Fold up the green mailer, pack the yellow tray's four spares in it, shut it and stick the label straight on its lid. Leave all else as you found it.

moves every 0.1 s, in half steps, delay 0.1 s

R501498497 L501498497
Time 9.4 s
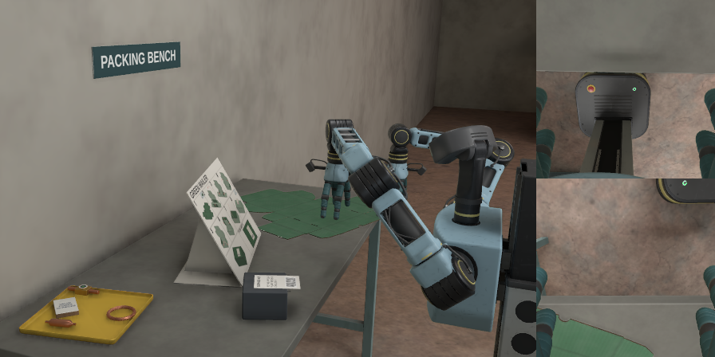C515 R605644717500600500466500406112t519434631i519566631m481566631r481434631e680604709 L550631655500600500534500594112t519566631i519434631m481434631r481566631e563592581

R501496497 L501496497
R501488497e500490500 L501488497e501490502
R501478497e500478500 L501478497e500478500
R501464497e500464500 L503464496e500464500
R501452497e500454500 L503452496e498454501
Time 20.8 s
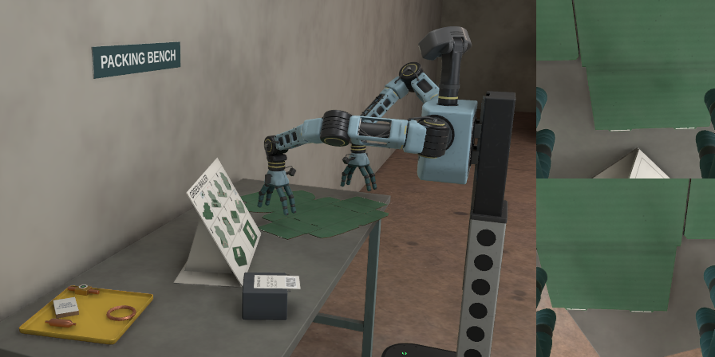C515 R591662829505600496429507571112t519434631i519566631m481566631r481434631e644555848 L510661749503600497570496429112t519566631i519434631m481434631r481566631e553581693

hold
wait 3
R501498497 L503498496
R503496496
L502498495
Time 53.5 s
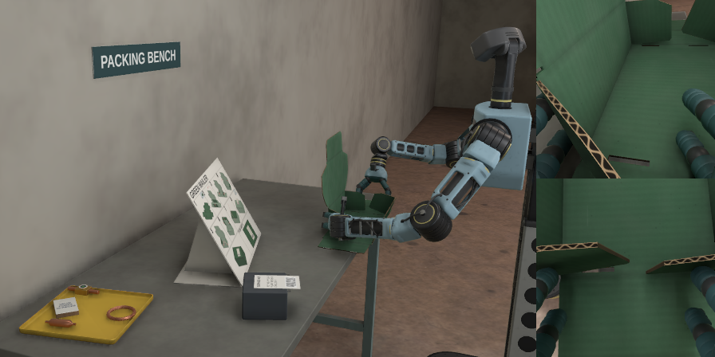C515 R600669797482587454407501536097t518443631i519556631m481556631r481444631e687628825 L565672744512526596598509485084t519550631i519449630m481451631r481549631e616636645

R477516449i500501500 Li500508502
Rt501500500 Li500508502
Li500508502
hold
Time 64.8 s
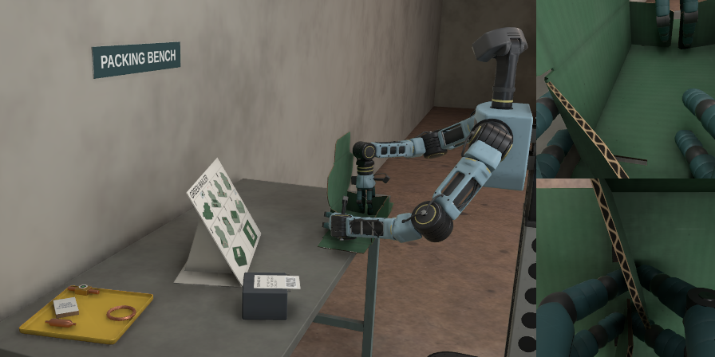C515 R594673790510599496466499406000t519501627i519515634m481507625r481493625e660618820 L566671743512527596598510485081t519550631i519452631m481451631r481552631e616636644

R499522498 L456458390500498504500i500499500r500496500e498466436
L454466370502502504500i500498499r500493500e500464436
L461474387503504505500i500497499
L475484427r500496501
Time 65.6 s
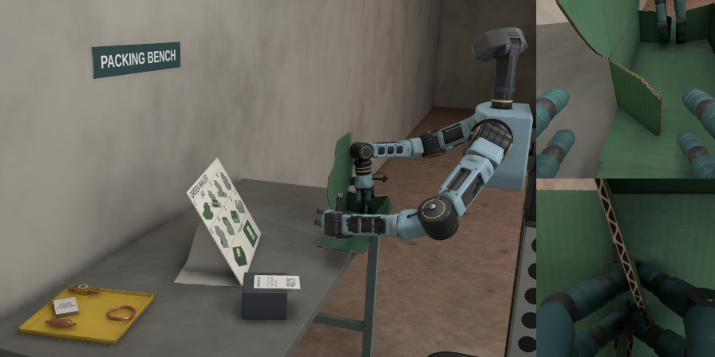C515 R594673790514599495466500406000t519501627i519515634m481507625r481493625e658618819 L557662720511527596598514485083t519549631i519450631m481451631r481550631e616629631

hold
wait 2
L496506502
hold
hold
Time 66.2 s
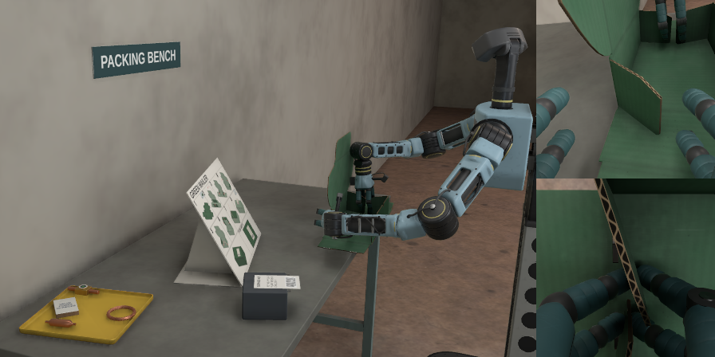C515 R594673790514599495466500406000t519501627i519515634m481507625r481493625e658618819 L557662720511527596598514485083t519549631i519450631m481451631r481549631e616629631

L496504502
L496502502
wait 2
L525500478506520528500t500495500i500505500m500505500r500496500
L549500456512538557500t500489491i500513488m500513488r500488489
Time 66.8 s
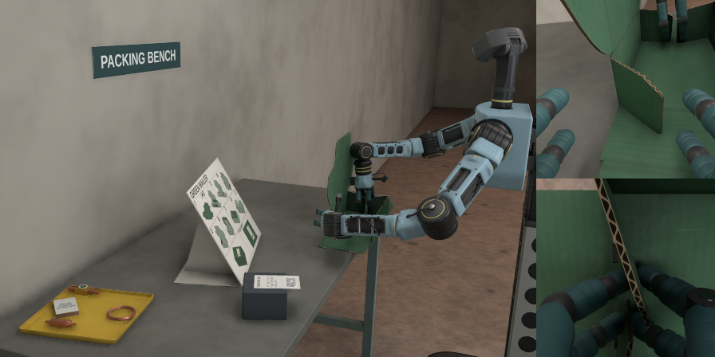C515 R594673790514599495466500406000t519501627i519515634m481507625r481493625e658618819 L557662720511527596598514485083t519549631i519450631m481451631r481549631e615630631

L576502446517556584500t500487487i500513487m500513487r500488488
L589504451520564593500t500485485i500515486m500515486r500485485
L597504460520568598500t500495499i500508499m500508499r500491499e525494466
L601504465521568600500t500499497i500504495m500504495r500496495e525488462
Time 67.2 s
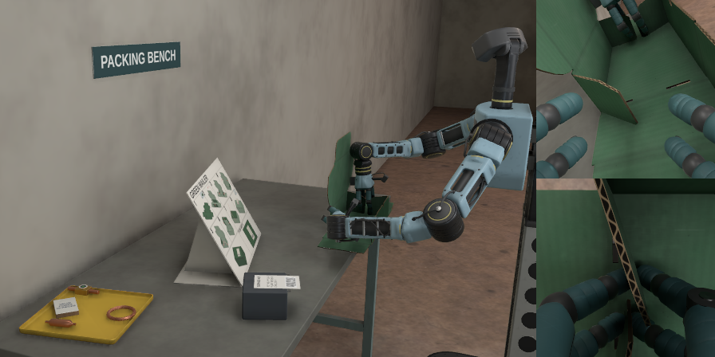C515 R594673790514599495466500406000t519501627i519515634m481507625r481493625e658618819 L567662713524526594580549466053t519534619i519465620m481465620r481536620e619630627

L602504466521570600500t500498498i500503498m500503498r500496498
L603506468521570600500t500489493i500514493m500514493r500486493
L604504479519570596500t500499499i500500499m500500499r500500499
L602504496518564590500t500495497i500509495m500509495r500492495
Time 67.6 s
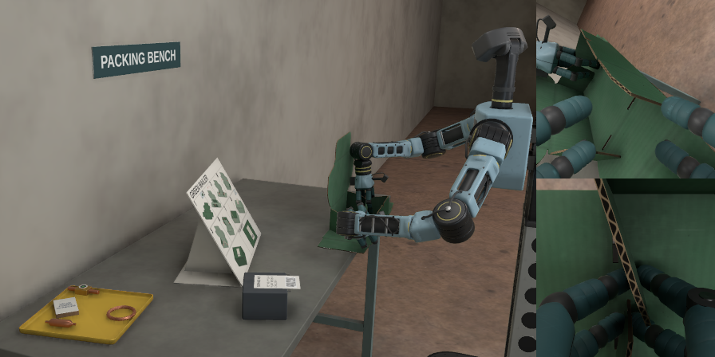C515 R594673790514599495466500406000t519501627i519515634m481507625r481493625e658618819 L583663707540535585527584453040t519529616i519473616m481473616r481528616e624628621

L583502538514548565500t500504500i500494500m500494500r500506500
L555502575509530538500t500498498i500502498m500502498r500498498
L512502578t500502499i500495499m500495499r500504499
L474500559i500497499
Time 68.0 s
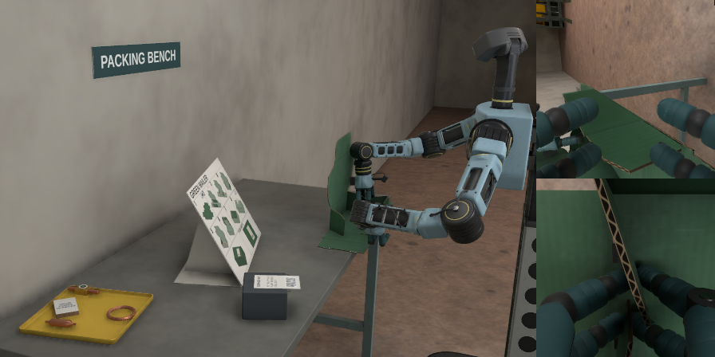C515 R594673790514599495466500406000t519501627i519515634m481507625r481493625e658618819 L597664710547546576478589459037t519528614i519474614m481475614r481526614e627627618

L445502550r500503499
L430502553
L433502567m500499500
L445502576r500501500
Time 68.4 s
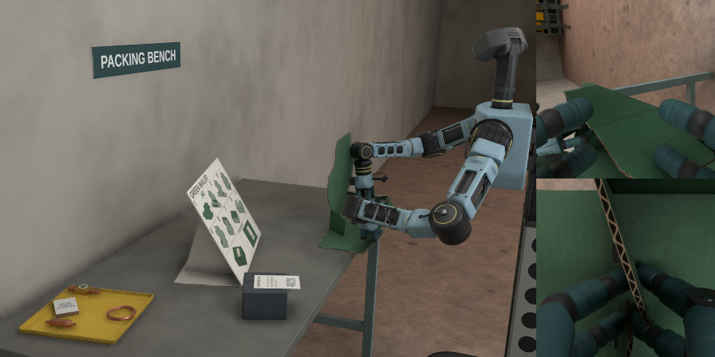C515 R594673790514599495466500406000t519501627i519515634m481507625r481493625e658618819 L592664719548546575475589461041t519528613i519472613m481472613r481528613e621632628

L465502575
L480502569
L493502556
R499522498501502502500 L499500546501498502500
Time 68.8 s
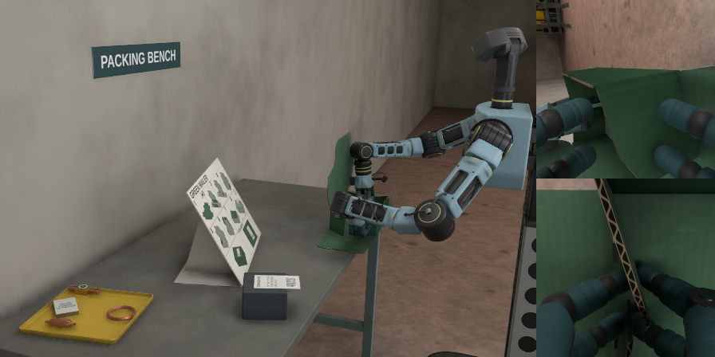C515 R594673790514599495466500406000t519501627i519515634m481507625r481493625e658618819 L585664731548546575475589461041t519529613i519472613m481471613r481529613e615634639

R500522500504502507500 L503500537
R503522501506500515500 L505500522e494498506
R503522501506500515500 L493500488
Rt498499499 L479500452
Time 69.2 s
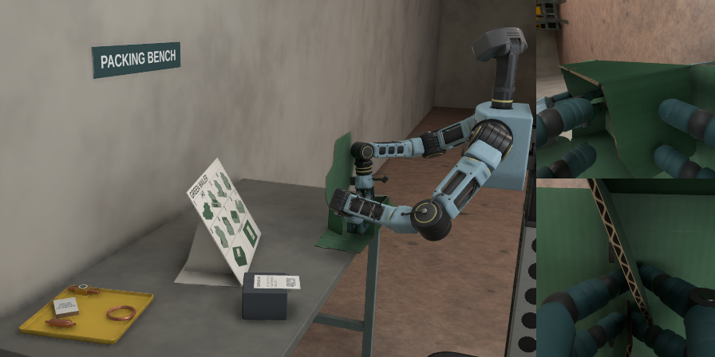C515 R594673789510599496466500406000t520502627i519516634m481507625r481492625e659618820 L584664735546547575475588460041t519529613i519472613m481471613r481528612e614634642

Rt497497498 L461500430
Rt496497498 L443502426
Rt497501498 L428502459
Rt499506498 L423500500
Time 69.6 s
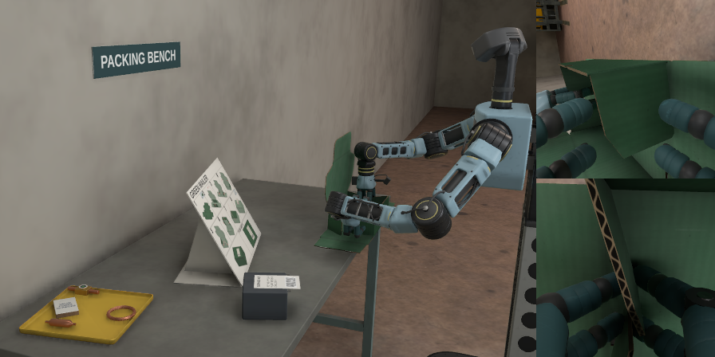C515 R594674790506600497466499406000t517497626i519511633m481506624r481493625e661619821 L579664727547547575475589461041t519529613i519472613m481471613r481529613e613632639

Rt502511498 L449500540
L488500563
L521500566
L538500559
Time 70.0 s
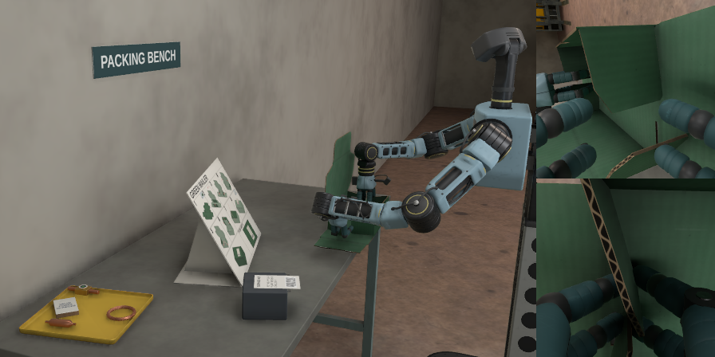C515 R594674790505600498465500406000t517499627i519512633m481506624r481493625e661619821 L570664729547546575475589461041t519529613i519472613m481471613r481529613e608630647

L538500550
L531500542
L520500530
hold
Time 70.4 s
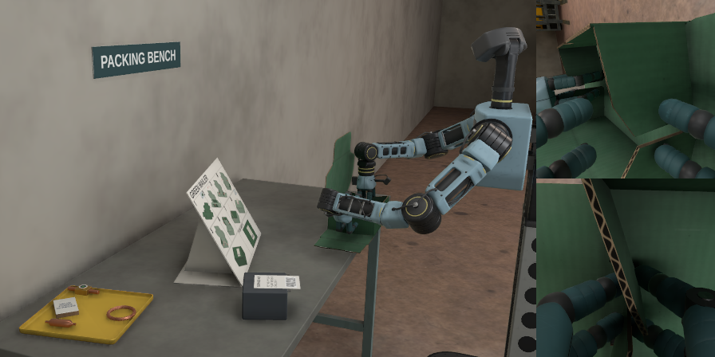C515 R594674790506600498466500406000t517500628i519513633m481506624r481493625e661619821 L576664737547547575475588461041t519529613i519472613m481471613r481529613e609632649

hold
hold
hold
R502516504501500502500 L505498461507492496500
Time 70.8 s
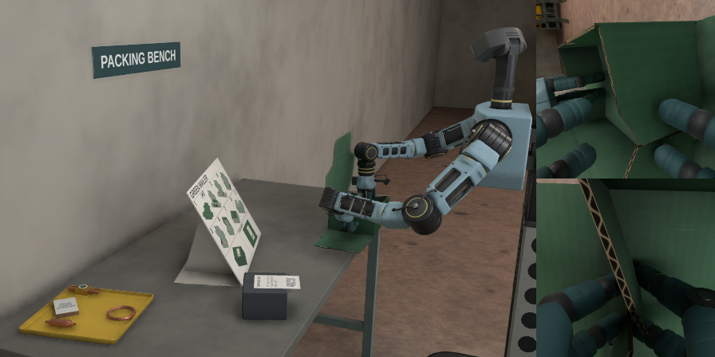C515 R594674790506600498466500406000t518499628i519513633m481506624r481493625e661619821 L577664739546547575475588460041t519529613i519472613m481471613r481529613e610633649

L504496417512482493500e542504412
L501494377517472493500
R503518501503500501500 L498494359519468492500
L498500354519468492500
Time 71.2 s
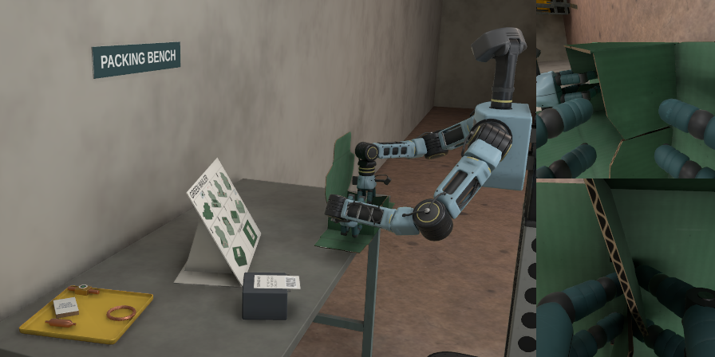C515 R594674790505600498466499406000t518500628i519513633m481507624r481493625e662619821 L577663727539541582481591464041t519529613i519472613m481471613r481529613e615634639

L499506353519468492500
L500512355519468492500
L500520358520468494500
R501518502 L500538371520472494500
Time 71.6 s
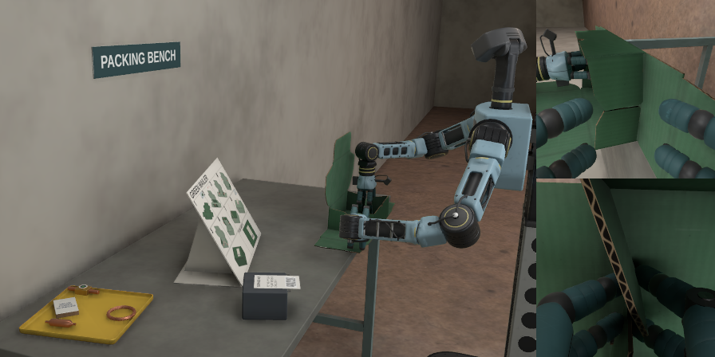C515 R594674790504600498466500406000t518500628i519513633m481507624r481493625e662619821 L577664704525531592491595471041t519529613i519471613m481471613r481529613e628631622

L499562392515476494500e548502479
L500594428512484496500e522520511
L500618462505490497500
L502632490
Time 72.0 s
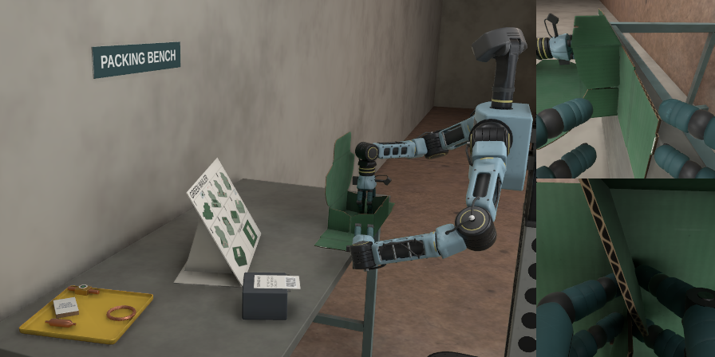C515 R594674790504600498466500406000t518500628i519513633m481507624r481493625e662619821 L576674688514522596496597478041t519529613i519471613m481471613r481529613e637631617

L504628512
L510596540
L514556561
L511524555
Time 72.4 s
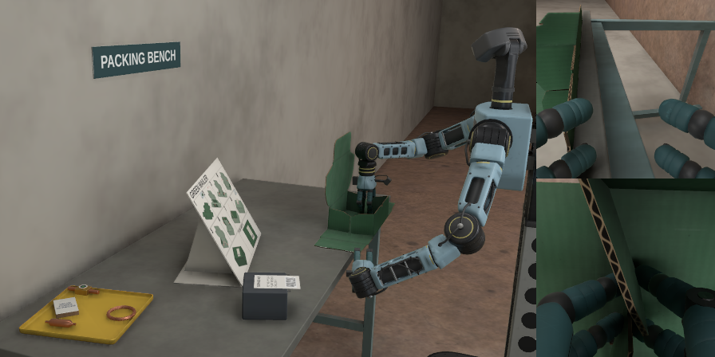C515 R594674790504600498466500406000t518500628i519513633m481507624r481493625e662619821 L577692690513521597497598479041t519529613i519471613m481471613r481529613e633638627

L507508535
hold
hold
L500500504
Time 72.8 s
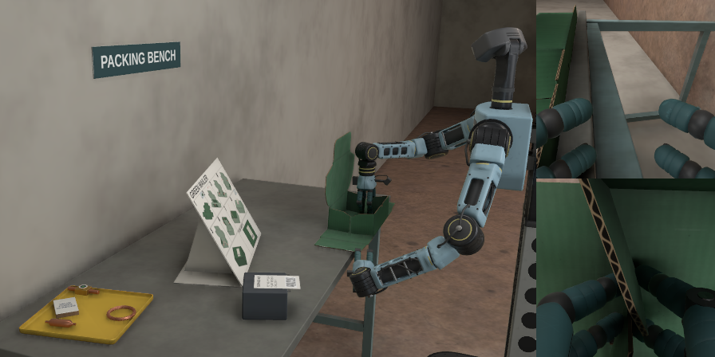C515 R594674790504600498466500406000t518500628i519513633m481507624r481493625e662619821 L578694695513522597497598478041t519529613i519471613m481472613r481529613e634640630

hold
L500496504
L500474504
L501446506
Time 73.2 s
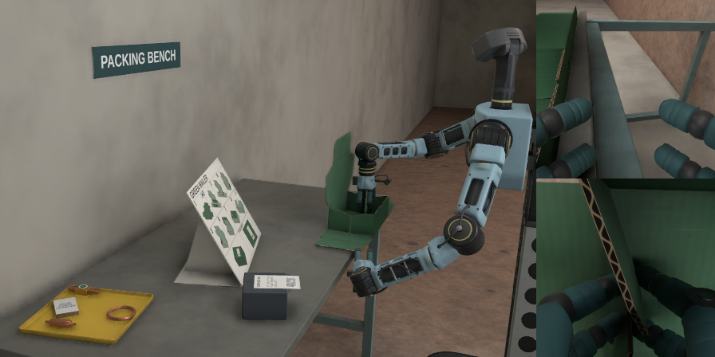C515 R594674790504600498466500406000t518500628i519513633m481507624r481493625e662619821 L578694695513522597497598479041t519529613i519471613m481472613r481529613e634641630

L503422510498504501500e512474455
L505406513498510501500m500499501e504468452
R503518501505502509500 L509396522496518502500e489462458
R504518500509502518500 L512392532494528501500e474462468
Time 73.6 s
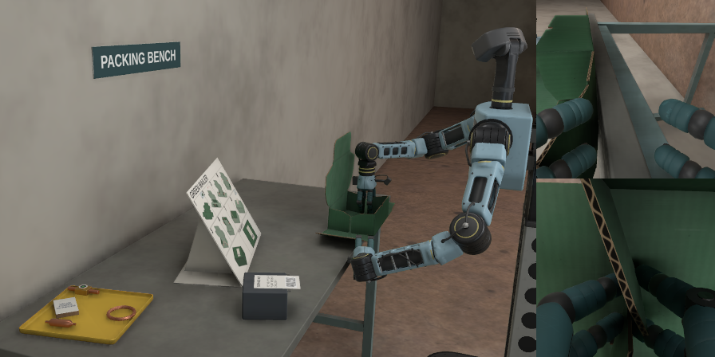C515 R594674790504600498466500406000t518500628i519513633m481507624r481492625e662619821 L579682696515523596496597477041t519529613i519471613m481472613r481529613e636637624

R505518502511500526500 L515398546490534503500
R505518502513500529500 L512412561486538503500
R504518500509500522500 L490438584485534506500
R504518500 L466462604487526505500
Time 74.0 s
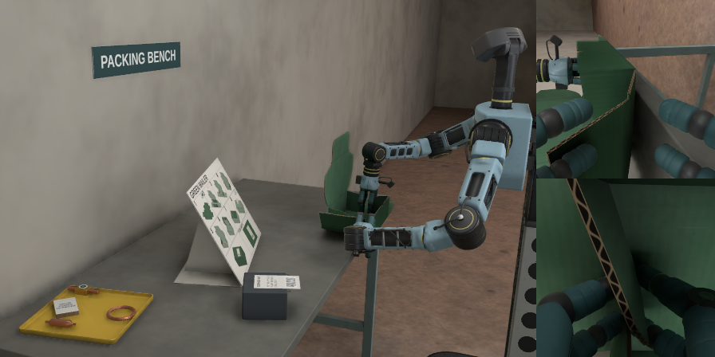C515 R594674790491600503466500406000t518500627i519514633m481506625r481492625e666619824 L581666704531529591491596473041t519529613i519471613m481472613r481529613e631632620

L451482616488514504500
L446492621490502503500
L454492615489494506500m500498500
L468490603484492508500
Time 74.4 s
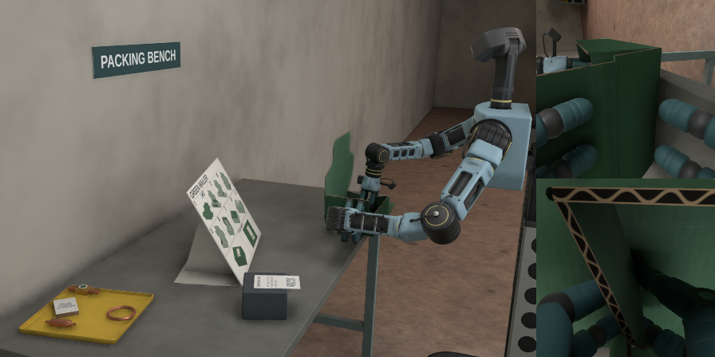C515 R594674790488599504466500406000t518500628i519514633m481506625r481492625e668619825 L574663721538534586487594469041t519529613i519471613m481472613r481529613e619634633

L487484586476494510500
L505478574469496514500m500498501
L516478564464498517500
L521482557457498518500
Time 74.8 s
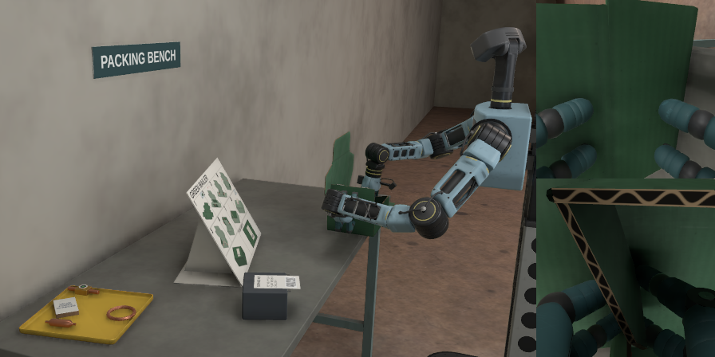C515 R594674790488599504465500406000t517500628i519514633m481506625r481492625e668619825 L572661735534547582482588456041t519529613i519472613m481472612r481529613e613633641

L518494543454498520500m500497501e462468518
L515506533452500521500i500497501m500496502
L509518522450500522500m500496502
L506526515449500520500i500497502
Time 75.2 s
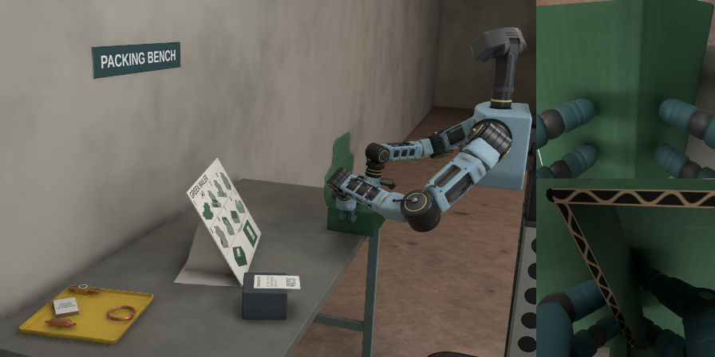C515 R594674790488599504465500406000t517500628i519514633m481506625r481492626e668619825 L574660741527568568474573437040t519529613i519472612m481472612r481529613e608629644

L505530509448500521500
L504532507448500521500
R503516501500500496500 L502534504448500521500i500498501
R503514501498500488500 L502536504448500521500
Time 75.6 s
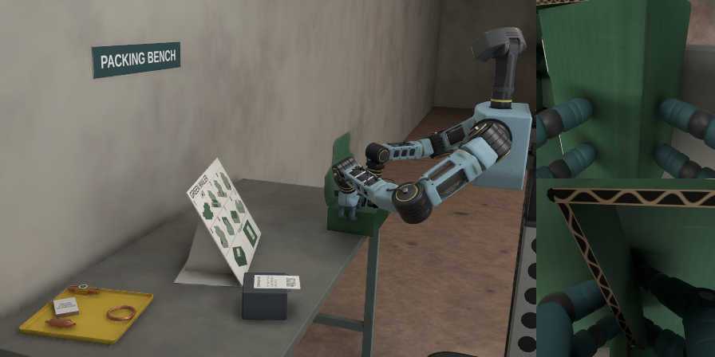C515 R594674790488599504465500406000t517500628i519514633m481506625r481492626e668619825 L574665742519587546467550420041t519529613i519471613m481471613r481529613e603625650

R500514500496500484500 L502538504448500521500
R500512500495500482500 L501538502448500521500
R500510500496500484500 L502538499448500521500
R500510500495500487500 L501536497450500522500
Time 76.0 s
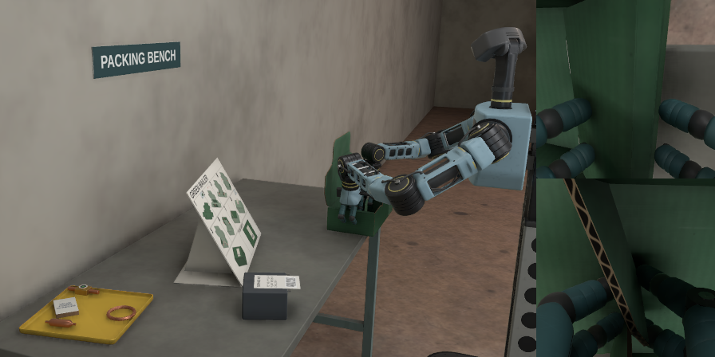C515 R594674790496600502465500406000t517500628i519514634m481506624r481493625e665619823 L574670742509597521463523410041t519529613i519471613m481471613r481529613e599622659

R500508500496500488500 L501526497463500515500
L499514498m500499500
Rr500512495
R502510499
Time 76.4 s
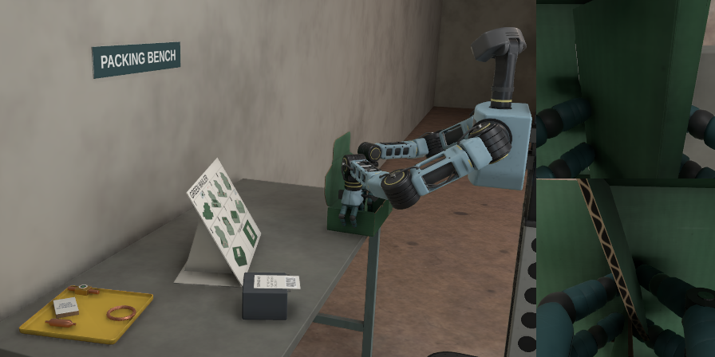C515 R594674790500600500465500406000t518500628i519514634m481507624r481493625e663619822 L574674741501600502462502407042t519529613i519471613m481470614r481529613e598620668

Li500499500
hold
R503508501t500505497i500490497m500491496r500509496 Lt500497497r500497497
R502498504500502500500t500502499i500496499m500497499r500503499 L499502498498500501500i500499500m500499500
R501486506501506502500t500499500i500501500m500501500r500499500 L500502496i500500501m500499500
R502480508t500497500i500503499m500503500r500497500 L499502494t500501500i500500501m500500501r500497498
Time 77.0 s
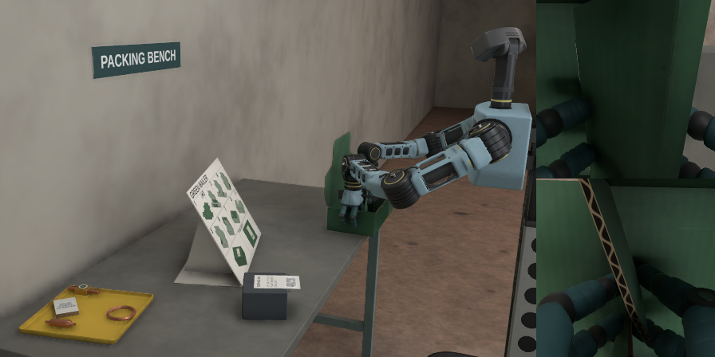C515 R594674790500600500465500406000t518499628i519515634m481507625r481492625e663619822 L574674741501600501462501407039t519526611i519471613m481471613r481527611e598620668

R503478510t500495500i500505499m500504500r500495500 L498500492503500501500t500501501m500500501r500496499
R507482510t501479502i500518497m500522504r500478504 L499500489504500500500t500497499i500505499m500505499r500496499
R506486508t501476503i500514498m500521506r500479505 L499500489506500499500t500491495i500515493m500515493r500488494
R506492506i500508498m500515505r500485504 L499500489505500497500t500486491i500523487m500523487r500482488
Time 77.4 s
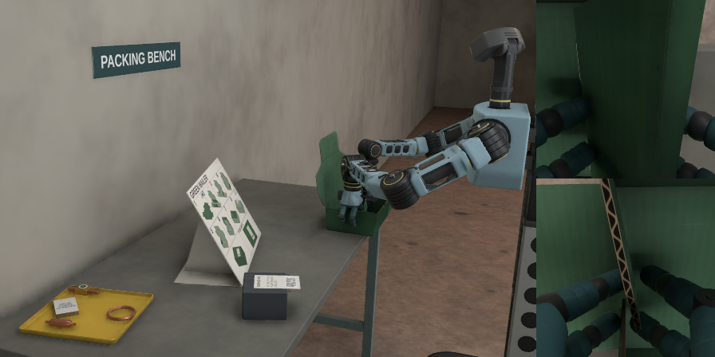C515 R594671792500600500463500407014t518491629i519522633m481514626r481485626e664618823 L573675740500600502462502407039t519526611i519471614m481471614r481524610e598620667

Ri500501499m500504502r500496502 L498498492507500496500t500488492i500521487m500521487r500482487
Rm500500501r500501501 L498498492t500489493i500516485m500516485r500484489
Ri500499500 L500500491505500497500t500487493i500511491m500512489r500486494
Rt500499500 L500500491i500508493
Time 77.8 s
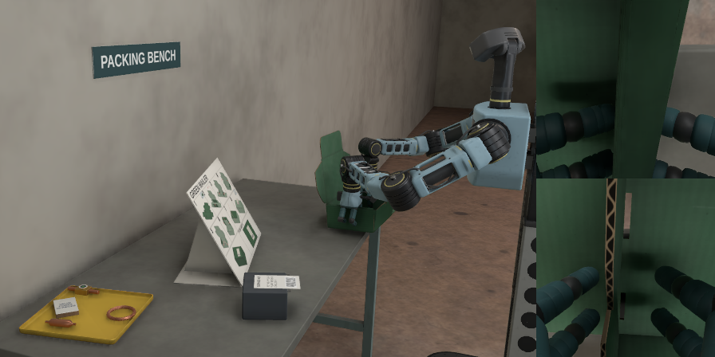C515 R595670793500600500463500407040t519473631i519529631m481528631r481471631e665617824 L573675739502600505463505407009t519514606i519489605m481487606r481511602e598620664

Ri500499500 L500500491i500508494r500489496
Lt500492495i500510493m500513490
Lm500513489
Rr500499500 Lr500490494
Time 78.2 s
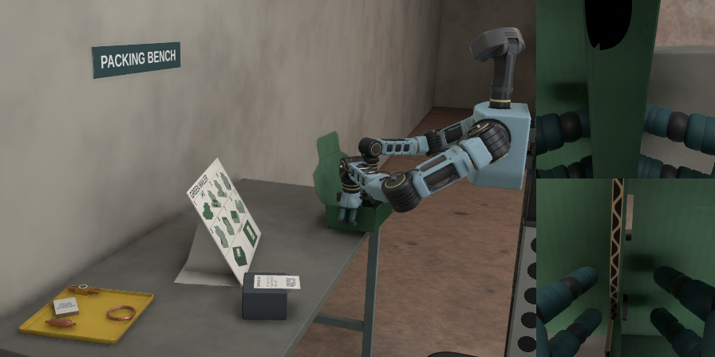C515 R595670793500600500463500407040t519472631i519529631m481528631r481472631e665617824 L573675738503600506463507407007t519511606i519487605m481486607r481509603e598621663

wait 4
R503498496 L504496498
L505494497
hold
hold
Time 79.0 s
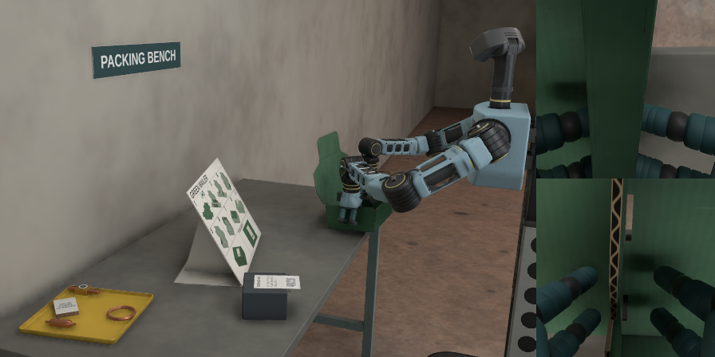C515 R595670792500600500463500407040t519472631i519528631m481528631r481472631e665617824 L573674738503600506463507407007t519511606i519487605m481486607r481509603e598621663

hold
L501500497
L501508497496500502500t500495497i500506497m500510492r500492496
L500518496493500504500t500497498i500504499m500507494r500495498
L501524497489500506500t500498499i500502500m500505496r500496499
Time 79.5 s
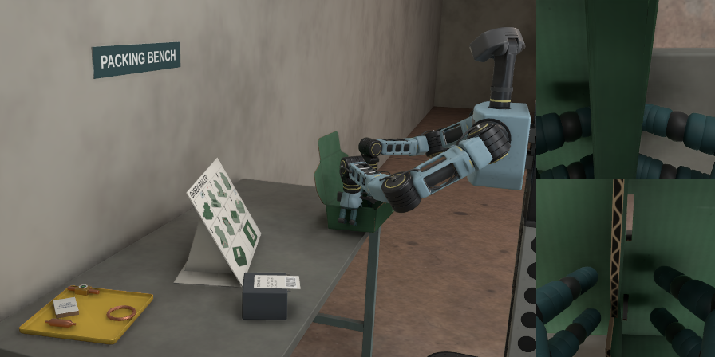C515 R595670792500600500463500407040t519472631i519528631m481528631r481472631e665617824 L573675738502600505463506407008t519511606i519487606m481486607r481509604e598621662

L501524497489500506500i500501500m500504497r500497500
L502522499491500505500t500498498i500501500m500503497r500498500
L502522499t500499498i500501499m500503498r500499500
L502526499496500500500t500499499i500499500m500502499r500500501
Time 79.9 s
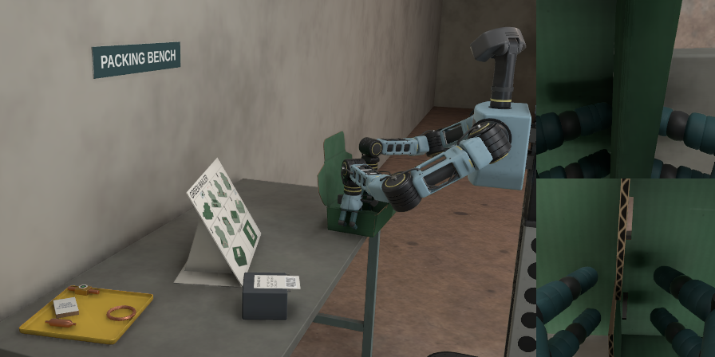C515 R595670792500600500463500407040t519472631i519528631m481528631r481472631e665617824 L573677737499600500463500407009t519512607i519486607m481485606r481509603e598621665

L501530497i500499501m500501500r500500502
L501530497t500500501i500499500r500500503
L501526497
Lm500501502
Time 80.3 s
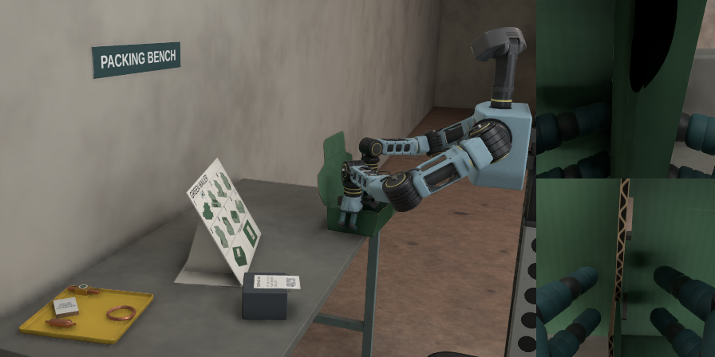C515 R595670792500600500463500407040t519472631i519528631m481528631r481472631e665617824 L573679737499600500462499407011t519512606i519485606m481484605r481510605e599621666

hold
hold
L501526497
L501530497
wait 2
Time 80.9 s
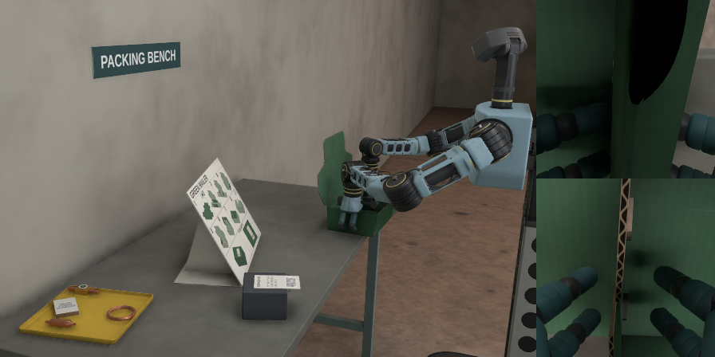C515 R595670792500600500463500407040t519472631i519528631m481528631r481472631e665617824 L573679737499600500462500407011t519512607i519485606m481484606r481511606e599621666

hold
L501532497
L501534497
L501536497
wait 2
L501520497t500499500i500501500m500502500r500498500
L501506497t500496498i500505497m500506497r500495497
L501500497t500495497i500507496m500507496r500494496
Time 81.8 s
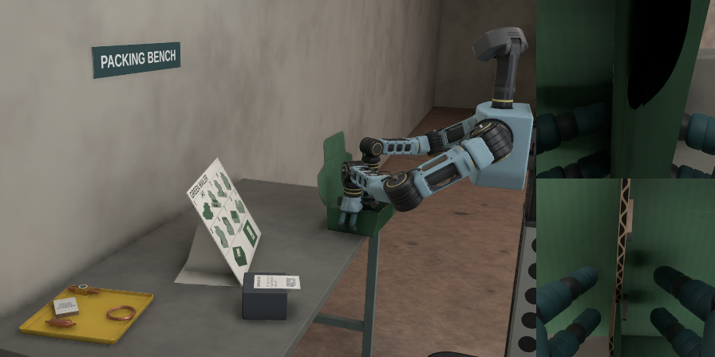C515 R595670792499600500463500407040t519472631i519528631m481528631r481472631e665617824 L573679737499600500462500407011t519512607i519485606m481484606r481510606e599621666

L501498497r500494496
Lm500507496
L504498498
hold
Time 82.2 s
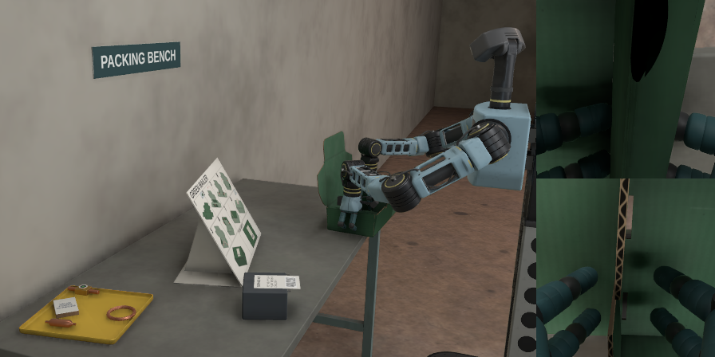C515 R595670792500600500463500407040t519472631i519528631m481528631r481472631e665618824 L572679737499600499462499407009t519511607i519486606m481484606r481510605e599621666

L504498498
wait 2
L501504497
L501510497
L501516497
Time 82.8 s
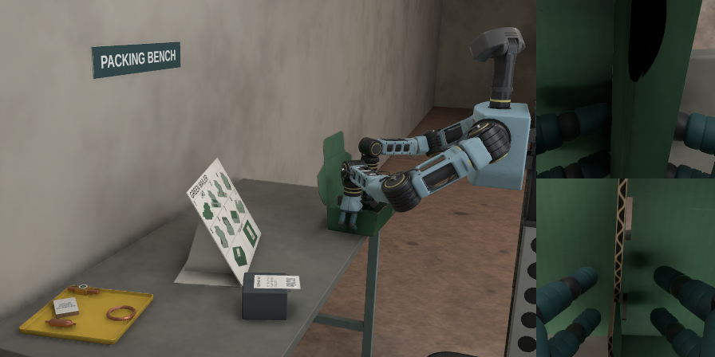C515 R595670792500600500463500407040t519472631i519528631m481528631r481472631e665617824 L573679737499600499463499407009t519511607i519486606m481485606r481510606e599621665

L501518497
L501522497
L501526497
hold
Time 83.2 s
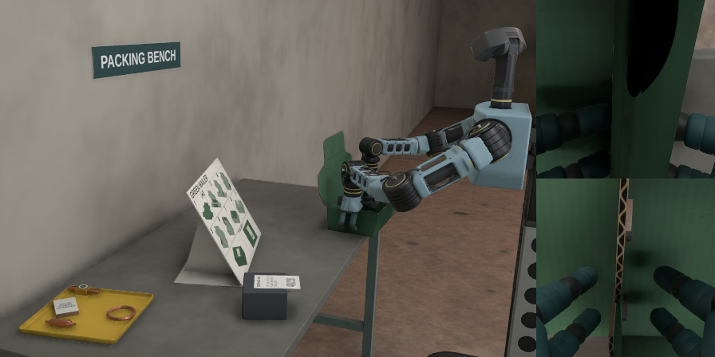C515 R595670792500600500463500407040t519472631i519528631m481528631r481472631e665617824 L573679737499600500463499407009t519511607i519486606m481485606r481509605e599621666

hold
hold
L501518497t500495497i500507495m500509495r500493495
L501512497t500492494i500511491m500513491r500489491
L501510497i500512491r500488491
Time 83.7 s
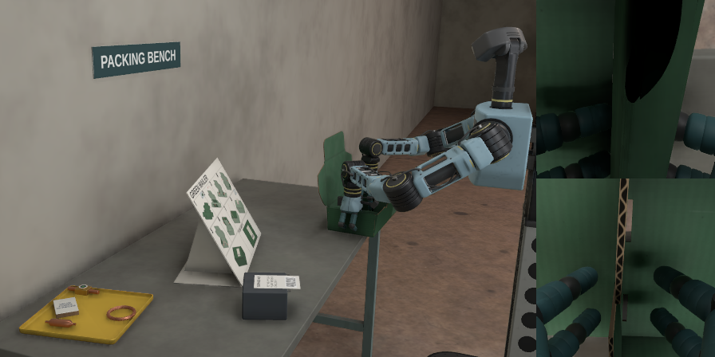C515 R595670792500600500463500407040t519472631i519528631m481528631r481472631e665617824 L573679737499600500463500407008t519511606i519486605m481485606r481509605e599621666

L501506497
Lm500513491
hold
hold
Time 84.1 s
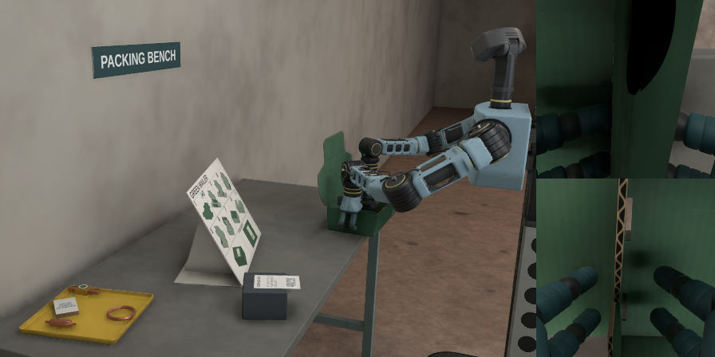C515 R595670792500600500463500407040t519472631i519528631m481528631r481472631e665617824 L573679737499600500463499407008t519511606i519487605m481485606r481509605e599622666

L503502496498506501500t500496497i500506496m500507496r500494496
L503498496498510501500t500500499i500500499m500500499r500500499
L503496496497510499500t500502500i500498500m500498500r500502500
L503494496t500504500i500497500m500496500r500504500
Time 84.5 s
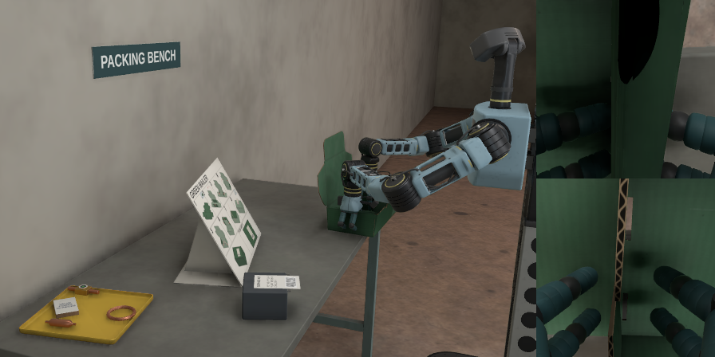C515 R595670792500600500463500407040t519472631i519528631m481528631r481472631e665617824 L573679737499600499460499408010t519512607i519485606m481484606r481510606e599621665

L503490496500504500500t500504500i500497500m500496500
L503490496i500498499
L501490497r500501499
hold
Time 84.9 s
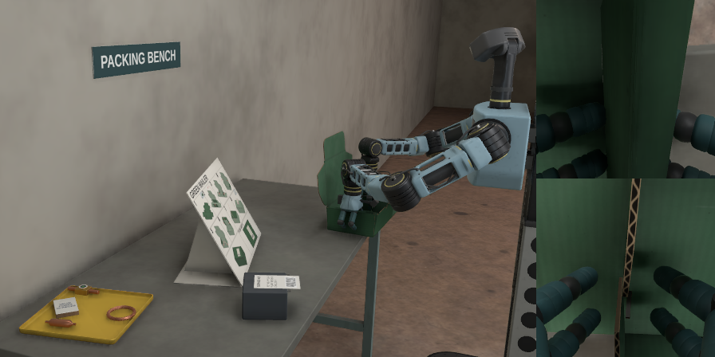C515 R595670792500600500463500407040t519472631i519528631m481528631r481472631e665617824 L573678737499600499458499409019t519516607i519481607m481480606r481515607e598621665

hold
Li500501499r500499498
hold
Lr500498498
L502500499498500501500m500501500
L503500496487500505500
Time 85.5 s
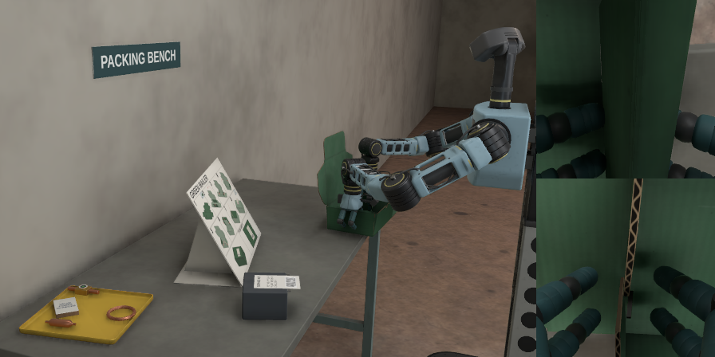C515 R595670792500600500463500407040t519472631i519528631m481528631r481472631e665617824 L573677737499600499458499409019t519516607i519481606m481480606r481515606e598621665

L503500496478500509500i500502499
L501498497479500511500
Li500502499r500498499
hold
